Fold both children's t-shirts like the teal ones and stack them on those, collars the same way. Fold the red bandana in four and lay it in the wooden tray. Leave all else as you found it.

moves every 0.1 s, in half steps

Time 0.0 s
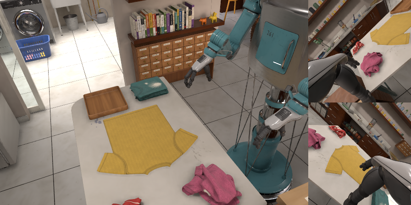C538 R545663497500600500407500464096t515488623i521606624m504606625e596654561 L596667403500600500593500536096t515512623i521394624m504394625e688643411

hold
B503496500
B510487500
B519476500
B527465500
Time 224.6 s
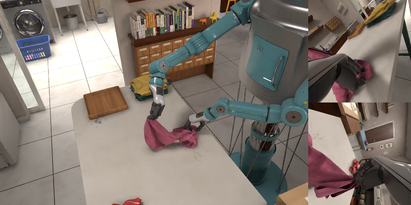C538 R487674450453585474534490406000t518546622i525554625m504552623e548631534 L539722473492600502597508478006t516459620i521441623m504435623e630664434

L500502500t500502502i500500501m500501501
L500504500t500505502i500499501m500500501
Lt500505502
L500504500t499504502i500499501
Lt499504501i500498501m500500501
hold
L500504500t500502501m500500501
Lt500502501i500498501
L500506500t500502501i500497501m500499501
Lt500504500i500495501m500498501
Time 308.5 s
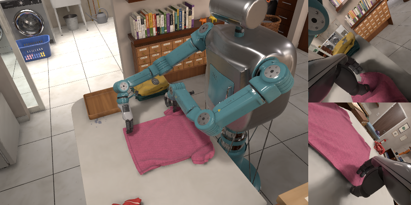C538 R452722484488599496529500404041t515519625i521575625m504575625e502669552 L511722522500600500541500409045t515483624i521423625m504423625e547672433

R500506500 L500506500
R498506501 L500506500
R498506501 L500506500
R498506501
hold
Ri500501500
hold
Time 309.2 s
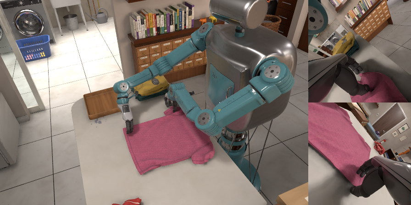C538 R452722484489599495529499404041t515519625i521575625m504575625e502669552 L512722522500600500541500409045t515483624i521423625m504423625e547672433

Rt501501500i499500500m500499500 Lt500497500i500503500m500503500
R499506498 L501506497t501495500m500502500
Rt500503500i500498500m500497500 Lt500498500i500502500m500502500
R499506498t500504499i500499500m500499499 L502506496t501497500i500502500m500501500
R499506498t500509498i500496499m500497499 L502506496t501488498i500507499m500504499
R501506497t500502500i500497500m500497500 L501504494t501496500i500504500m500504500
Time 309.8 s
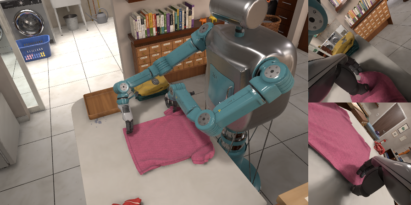C538 R452722483489599495529499404034t515524624i521572625m504573625e502669551 L512722522500600500541500409037t515480624i521428625m504427625e547673433

Rt501508499i500495500m500497500 Lt501496500i500504500m500505500
R499504498t502517496i500489498m500494499 L499504496t500499501
R499506498t503527491i500483495m501490497 Lt500496500i500504500
R501506497t502523491i500484495m501490497 L501506494t501484496i499511497m500505498
Rt501514494i500489497m500492498 Lt503473491i499518494m500509497
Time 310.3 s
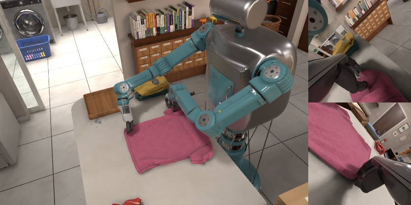C538 R452723482488599496529499404001t517545619i521559622m505562622e502669550 L512722521500600500541500409022t515471623i521435625m504432625e547673432

R501502497t501510497 L502506496t503474491i499517494m500509497
R501504497t501510496i499490497m500496499 L502502496m500507498
R502506496t501512496i499489497m500496500 L502502496i500511497m500505499
R501506494t501513495i499488497m500495500 L501504497t502486494i500512496m500504499
R501504494t501514494i499487496m500495499 L499504496t502484494i500514496m500505500
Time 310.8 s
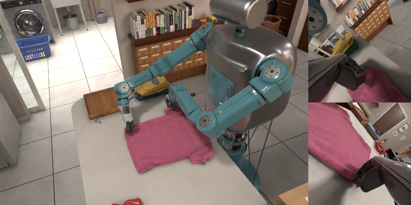C538 R452722482488599496529499404000t517545620i521558623m504557623e502669550 L513723520500600500541500409001t517458620i521443623m504442622e548673431

R501506494t501516493i499486495m500495498 L501506494t502483493i499514495m500505499
R501506494i499485494m500495498 L503506493t502482493i499515495m501506499
R501506494t502517492 L502508492t502482492i498516494m501506498
R502506496m501495498 L502508492t502481491i498517493
Ri500484494 Lt502480491i498518493m500507498
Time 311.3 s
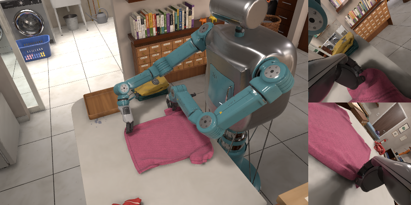C538 R452722480488599496529499404000t516545620i520558624m504555623e502669549 L513723520500600501541501409000t516458621i520443624m505444623e548674430

R501506497t502518492 L500508493
Rm500495498 L498506494
Lt503479490i500519492m500507497
R500506500m500494498 L499508496t503478490
Rt502519491i500484493
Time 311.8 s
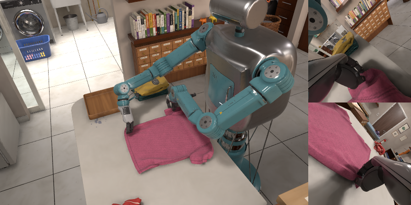C538 R452722480488599496529499404000t516544621i520557624m504555623e502669549 L513723519500600501541501409000t516457622i526446624m504446624e548673429

Ri500483493 Li493515493m501507497
Lt503479490i492514494
Li494515493
R501506502t502520491m500494497 Lt506479490i499518492
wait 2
Ri498482493m501494498
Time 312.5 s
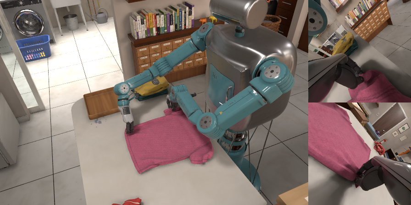C538 R452722480488599496529499404000t516545621i522557625m504553623e502669549 L514723519500600501541501409000t512457621i520446625m504445625e548674429

hold
R500504500t502520490 L496504498
R498502501t503521490i500481492 L497500495
R498498501 L497492495
R500494500m500495497 L499482496
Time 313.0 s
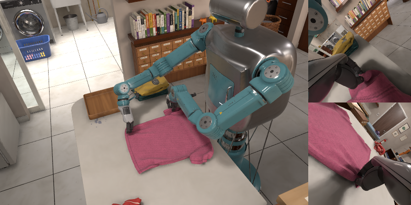C538 R453722480489599496529499404000t514545622i517557625m504552623e502669549 L513722518500600500541500409000t512457621i520445625m504445625e548673429

R499490498 L501474497
R499488498m501494497 L501470494
R501486497 L502466492498500501500
R502484496501500497500 L504464488
R503482493 L506462487
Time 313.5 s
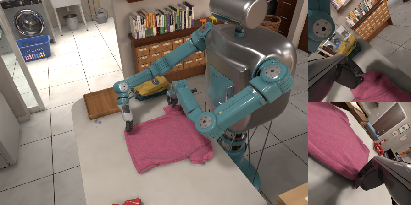C538 R453719480489599496529500404000t515545622i517557625m504552623e501668550 L514714517500600500542500409000t512457621i520445625m504445625e546670427

R503480493t504522489 L505460482
R505482492 L506460480
R502484492500502500500 L509462477
R504484488 L511466473
R506482487501500502500 L511468469
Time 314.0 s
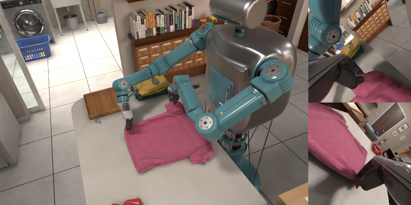C538 R454714477489599496528499404000t515545622i517558625m504552623e500667549 L516704511500600500542500409000t512457621i520445625m504445625e545667421

R506484484504500502500 L512470464503498501500
R506484480507502503500 L515470457506498501500
R508486476508502505500 L517474453507500503500
R509488477509500506500 L519478449507502503500
R509490477509500506500 L519484449508500502500
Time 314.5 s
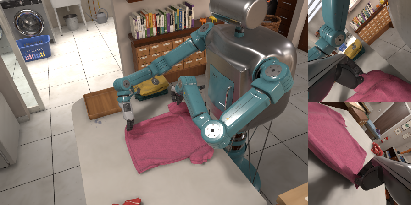C538 R456710472486599502528506404000t515545622i517558625m504552623e500666546 L520696500497600504542505409000t512457621i520445625m504445625e550666408

R509494477510502505500 L518490450508500502500
R507498478510502505500 L517498453509500503500
R507502481512502507500 L517506456511500502500
R507504481513502506500 L515514454512500504500
R508508483513502506500 L517520453513500506500
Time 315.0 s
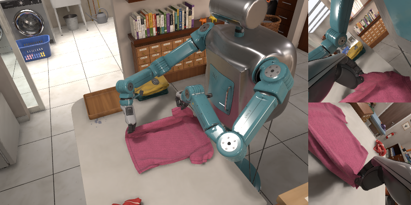C538 R457709467481597512525517405000t515545622i517558625m504552624e499664540 L525696488494599514542515410000t512457621i520445625m504445625e562668394

R508510483514502507500 L517524456515500505500m500509496
R506510484514502507500 L515526457515500505500
R505510485514502507500 L513528461513500506500
R503512486513502506500 L513530465512500504500t507478490i500519492
R506512487512502507500 L511530469512500504500
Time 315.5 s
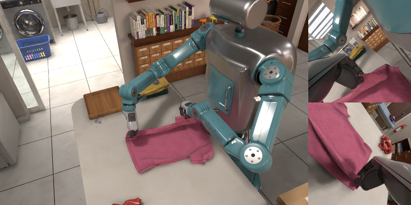C538 R459712464475594525522531407000t515545622i517558625m504552624e500662533 L529703478489596526541528413000t512457622i520446625m503445625e579669382

R505512490512502507500 L510530472512500504500
R503512491510502505500 L508530476511500502500t506477489m501509495
R503512491509502503500 L509530480509500503500
R503514493508502505500 L506528484509500503500
R503512493508500505500 L506524487508502502500
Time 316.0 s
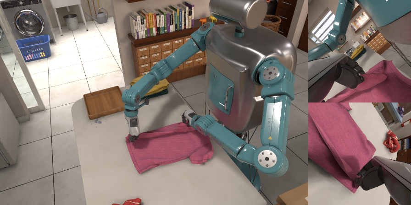C538 R460715462471590534519540410000t515545622i517558625m504552624e501661528 L531710472486592535539538416000t513456622i523447625m503445625e588667378

R501512494505500504500 L503522491506502501500e506490491
R502510496505500504500 L502520492504500502500e505492492
R502508499504502502500 L502516492504498502500
R501506497503502501500 L501512494
R501504497503500501500 L501508497503500501500
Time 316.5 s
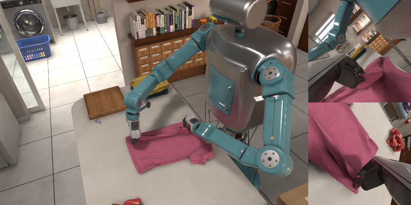C538 R460718461470587538517544412000t515545622i517558625m504552624e502661525 L531715470485591539539542418000t513456622i523447625m503445625e590666376

hold
hold
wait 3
L503500501
hold
hold
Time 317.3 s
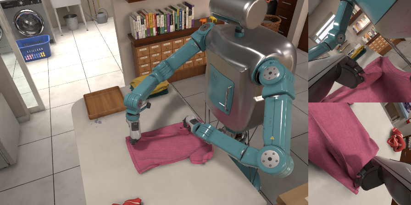C538 R460718461469587538517545412000t515545622i517558625m504552624e502661524 L532715470485590540539543418000t513456622i523447625m503445625e590666376

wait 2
R500500500497500499500t503519491i503481492m500495497 Lt505480491i496516492m502508496
R501500497496500498500t502508497i503488495m500500499 L501500497497500499500t504491497i497508496m501504498
R502500496493500497500t500494501i502499499m500505501 L499498496494500499500t504505502i500497500m501497500
R503498493492498498500t498490502i501501500m500506501 L501498494493500497500t505508503i503496500m500497500
R503498493491498497500t498484503i501506501m500511502 L501500494492500495500t505514502i501491500m500492500
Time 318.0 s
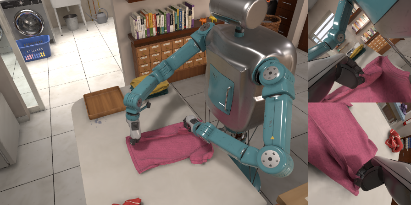C538 R460718460470589534518541410002t516540623i520557625m504557624e502662526 L532715469486592537539540417002t514460623i521444625m504442625e590666376

R503498493489498498500t499490502i501505501m500505501 L500500493492500495500t502509501i501495500m500497500
R503500493489498498500t500491500i500507500m500506500 L502498492492500498500t501508500i500493500m500494500
R503500493491498497500t500499500i500501500m500501500 L503498493492500498500t500502500i500498500m500498500
R503500493491498497500t500495500i500505500m500506500 L503500493493500497500t499505500i500494500m500494500
R501500494491498497500t500498500i500502500m500503500 L501500494493500497500t499502500i500497500m500497500
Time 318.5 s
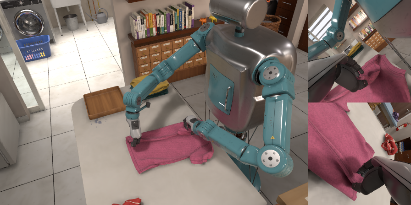C538 R461718458472593526521532408021t515529624i521565626m504565625e502663528 L533715467488594531540533414021t516471624i521435625m504435625e589665376

R502500496493498497500t500495500i500505500m500505500 L499500496493502497500t500505500i500495500m500495500
R502500496494500499500 L501500497
R501500497497500499500 Lt500503500
L502500499
hold
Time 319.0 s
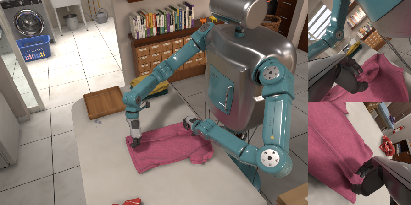C538 R462718457474594522522528406031t515524624i521569626m504570625e502664529 L533715466490595528540530413031t515476624i521430625m504430625e589664376

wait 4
R502500499
hold
hold
hold
R501500497497500499500 L501500497497500499500
R503502493493500497500 L500500493493498497500
R503502491491498497500 L501500490491498497500
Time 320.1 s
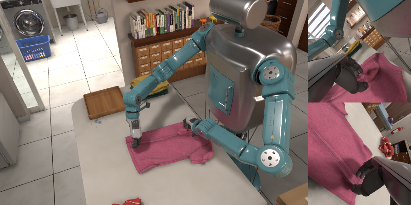C538 R462718456475595519523525406031t515524624i521570626m504570625e503665529 L533715465491596525541527413031t515476624i521430625m504430625e589664376

R507502488490498495500 L500500486488500496500
R509504485488498496500 L501500480486500497500
R509504480488498496500 L504500476485500495500
R509502477488496496500 L505500475487500494500
R510500475488496496500 L504500473491500497500
